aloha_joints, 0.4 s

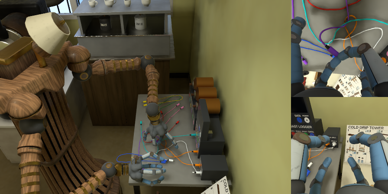R joints 66 68 -118 128 -30 -45 -133, 716 -120 190, 91 40 -14, 19 -68 -71, 77, tips 0 -48 179, 48 0 178, 0 48 179, -48 0 179. L joints 43 86 -102 115 72 -77 -24, 641 126 98, 16 -2 -99, 15 99 0, 0, tips 0 7 161, 115 0 177, 0 -8 162, -116 0 177. Torso joints 351. Base. Camera 921 -842 1328, -27 72 -64, 95 32 -5
[0.743, 1.496, -1.773, 2.009, 1.256, -1.352, -0.411, 0.00, 0.000, 0.007, 0.161, 0.115, 0.000, 0.177, 0.000, -0.008, 0.162, -0.116, 0.000, 0.177, 1.157, 1.187, -2.059, 2.228, -0.524, -0.785, -2.315, 0.39, 0.000, -0.048, 0.179, 0.048, 0.000, 0.178, 0.000, 0.048, 0.179, -0.048, 0.000, 0.179, 0.351, 0.000, 0.000, 0.000]

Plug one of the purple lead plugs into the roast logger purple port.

[0.787, 1.484, -1.752, 2.042, 1.192, -1.473, 0.113, 0.00, 0.000, -0.014, 0.139, 0.115, 0.000, 0.178, 0.000, 0.025, 0.124, -0.116, 0.000, 0.177, 1.171, 1.106, -2.128, 2.183, -0.701, -0.515, -2.281, 0.39, 0.000, -0.048, 0.179, 0.048, 0.000, 0.178, 0.000, 0.048, 0.179, -0.048, 0.000, 0.179, 0.351, 0.000, 0.000, 0.000]
